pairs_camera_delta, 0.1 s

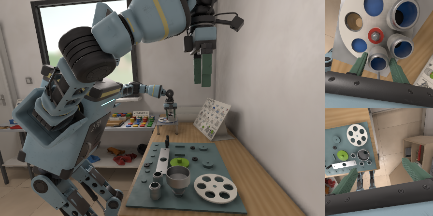R 105 -74 435, 5 98 21, -5 21 -98, 110. L 74 77 1423, 5 98 21, 99 -8 11, 54. Base. Camera 517, -4 -98 -21

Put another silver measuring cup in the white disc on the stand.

R: position x=+0 y=+0 z=+0 | L: position x=-1 y=-4 z=-1 rotation rx=+0.0 ry=+0.0 rz=+0.1 grip=+7
